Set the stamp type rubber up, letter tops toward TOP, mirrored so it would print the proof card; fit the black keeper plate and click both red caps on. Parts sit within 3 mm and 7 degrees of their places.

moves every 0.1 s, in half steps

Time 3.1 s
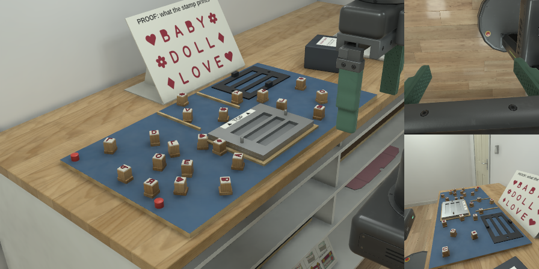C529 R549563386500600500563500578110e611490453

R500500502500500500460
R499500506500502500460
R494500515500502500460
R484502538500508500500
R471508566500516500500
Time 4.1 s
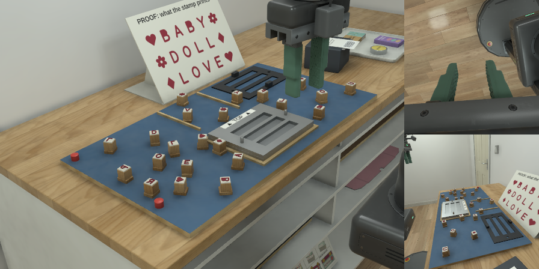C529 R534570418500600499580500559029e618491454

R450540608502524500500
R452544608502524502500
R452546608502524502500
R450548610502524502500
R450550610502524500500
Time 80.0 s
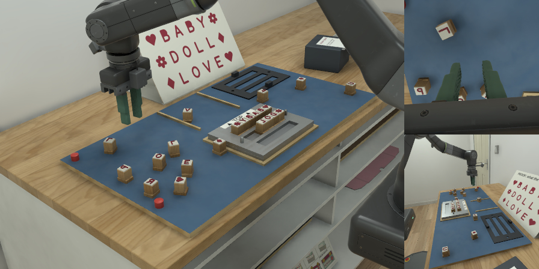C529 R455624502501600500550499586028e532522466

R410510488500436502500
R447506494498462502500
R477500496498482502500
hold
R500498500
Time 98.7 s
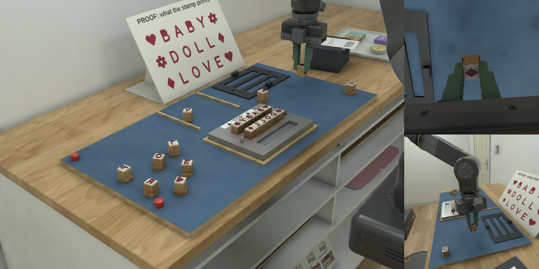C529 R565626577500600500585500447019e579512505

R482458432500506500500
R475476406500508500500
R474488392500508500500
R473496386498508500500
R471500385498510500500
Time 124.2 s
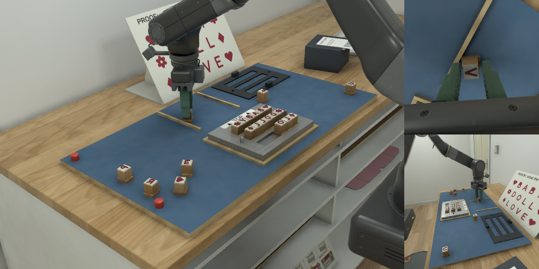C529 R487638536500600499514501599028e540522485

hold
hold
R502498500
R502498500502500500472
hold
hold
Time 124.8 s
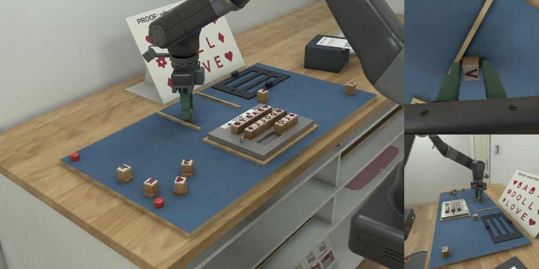C529 R488638536500600500514500599028e540522485

hold
hold
hold
R502494500
R502472500
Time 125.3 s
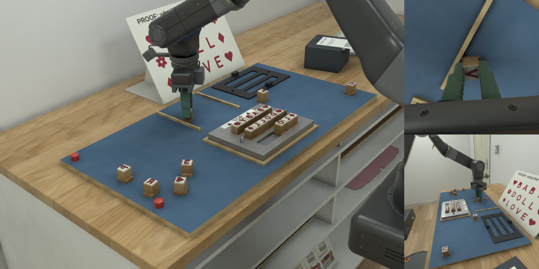C529 R488637536500600500514500599019e540522485

R504448498
R511436493500496500500
R523436485500488500500
R553450468500470500500
R585466448498454500500
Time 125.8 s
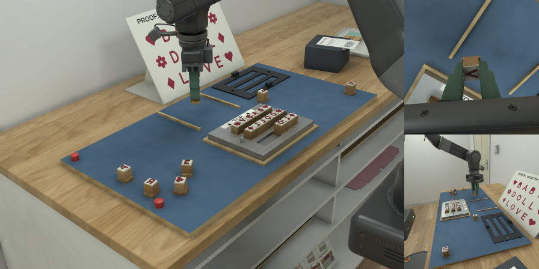C529 R495623531500600500498500600019e549512480

R606484436500442500500
R615496431500436498500
R619504428500434498500
R617508429500436498500
R609510433500440500500
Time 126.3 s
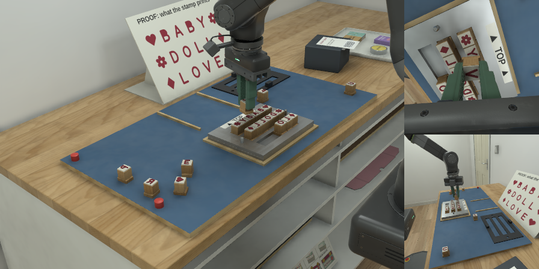C529 R523623514500600500448499585019e569499468

R596510441500446500500
R568508458500462498500
R536504478500480498500
R513500490
R504500498498498500500
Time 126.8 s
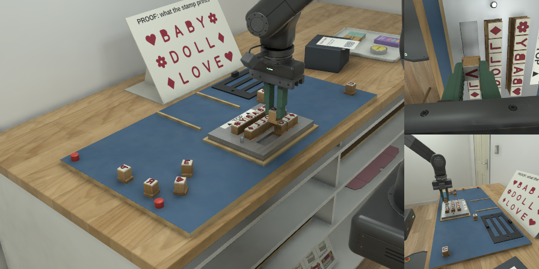C529 R538625505500600500425500567019e578495462

hold
R500500500500500500500
hold
hold
R502510500
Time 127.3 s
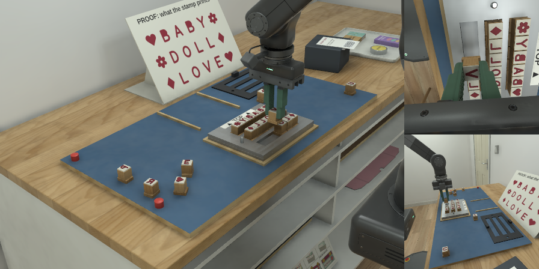C529 R538625505500600500425500566019e578495462

R502522500
R502530502
R502530502
R502528502
R502524502
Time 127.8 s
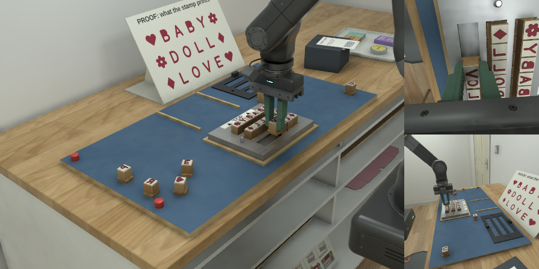C529 R538633506500600500425500566019e572497466

R504520502
R502516500
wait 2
R502502500
hold
R502502500500500500510
R502502500500500500509
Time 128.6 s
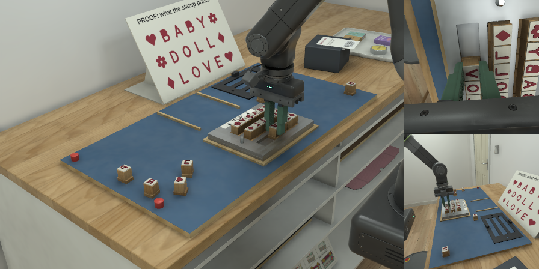C529 R538635506500600500425500566019e570498468

hold
hold
hold
hold
R500494498
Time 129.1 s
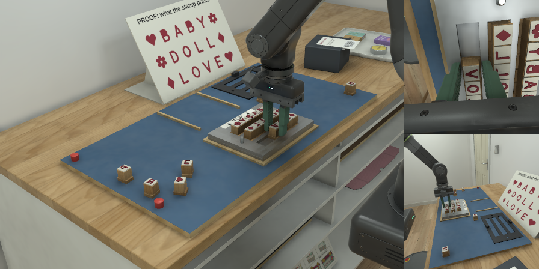C529 R538636506500600500425500566028e569498468

R500476498
R500458498500502500500
R493446495500506500500
R480446486500512500500
R450458467500528500500
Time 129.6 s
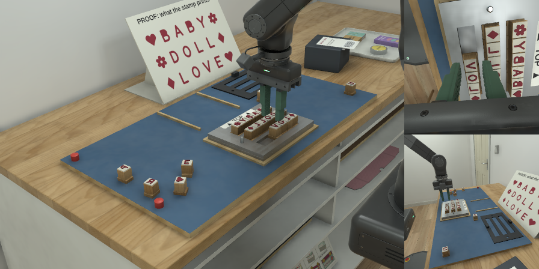C529 R535624504500600500430500572028e577495462

R420474449500546500500
R398488437500558500500
R390498430500564500500
R387506426498566500500
R387510428498566500500
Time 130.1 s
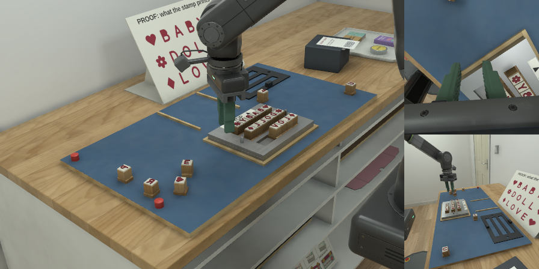C529 R507623486500600500478500598028e567498456

R394512433498562502500
R407512440500554502500
R437508459500538502500
R467504477498520500500
R489502493498508502500
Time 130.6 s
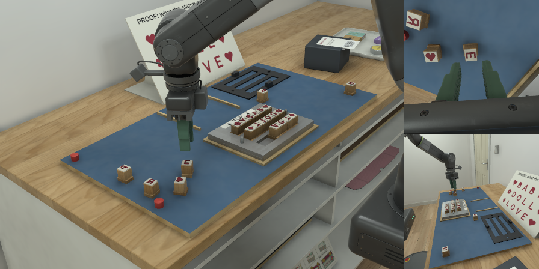C529 R489625475501600500514500599028e554503451

hold
hold
R502498500500500500500
R502498500
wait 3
R504498502
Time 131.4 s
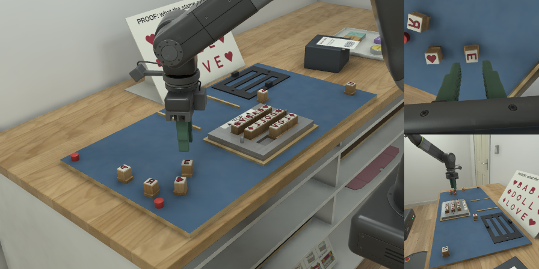C529 R489625475500600500514500599028e553504451

hold
hold
hold
R502518500
R502540500
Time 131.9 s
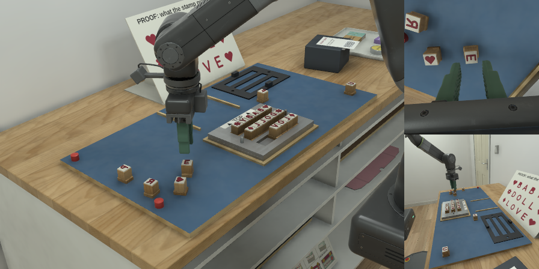C529 R489628475500600500514500599028e553504451

R502552502
R502550502
R502538500
R502524500
R504512500
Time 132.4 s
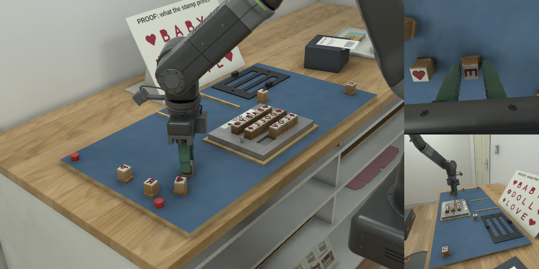C529 R489638475500600500514500599028e545509452

hold
R502498500
hold
R502498500500500500472
hold
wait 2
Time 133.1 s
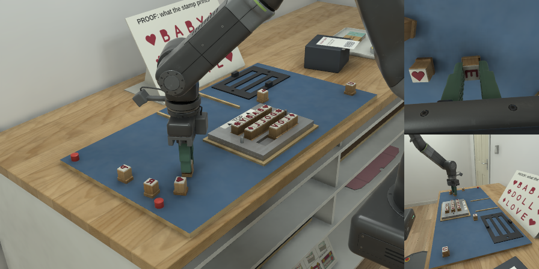C529 R489638475500600500514500599019e545509452

R502494500
R502472500
R504448502
R508434503500506500500
R515436508500518500500
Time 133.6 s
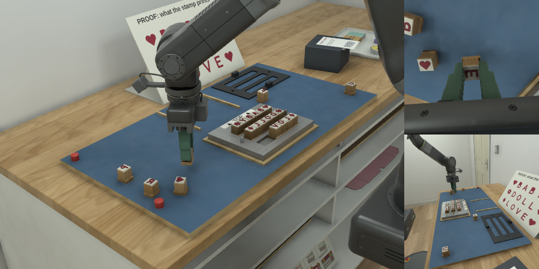C529 R490629475500600500516500599019e551505452

R532450519500544500500
R551466528500568500500
R564482535500584500500
R571494538500592500500
R573498540500596500500
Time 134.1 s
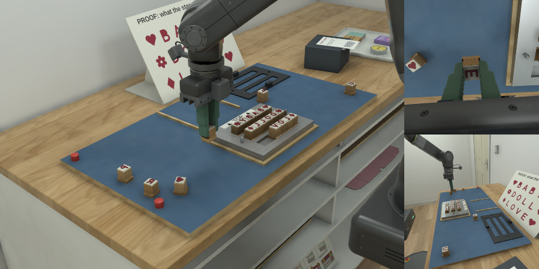C529 R503622483500600500571500571019e563499454

R573500540500596500500
R571500540500596500500
R571502540500596500500
R571506540500596500500
R571508540500596498500
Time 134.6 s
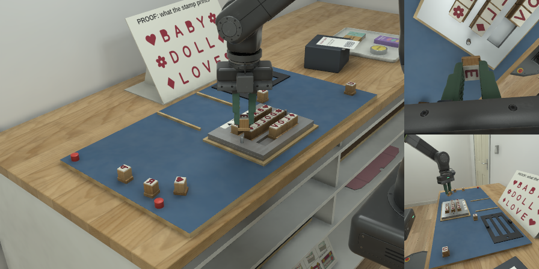C529 R522622494499600500599501489019e573495458

R566510537500590498500
R558510532502578500500
R541506522502554500500
R521504512500530500500
R509502505
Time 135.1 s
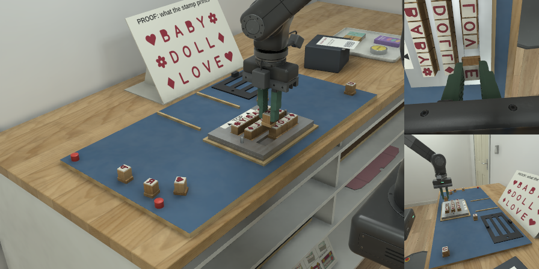C529 R534624501499600500575500434019e577495460

hold
hold
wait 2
R500498498
hold
R500500498
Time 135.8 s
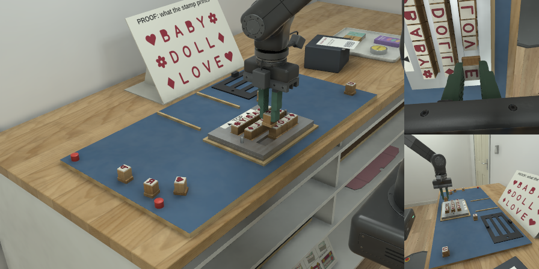C529 R534625501500600500575500434019e577495460

hold
hold
hold
R502510500
R502522500500502500500
R500530500
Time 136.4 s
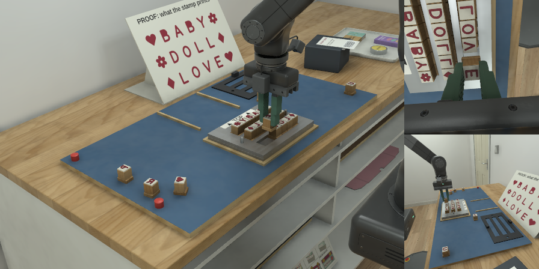C529 R534628501500600500575500433019e575495462

R500530500
R502528502
R504524502502500500500
R504520502
R502516500
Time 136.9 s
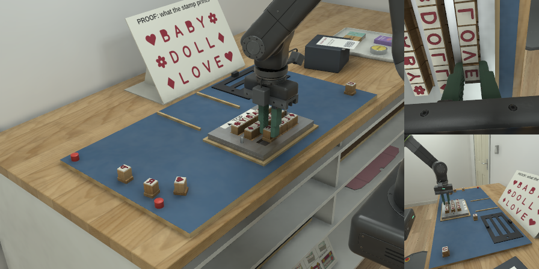C529 R535635501500600500574500433019e569498465

R502510500
hold
hold
R502502500500500500510
R502502500500500500509
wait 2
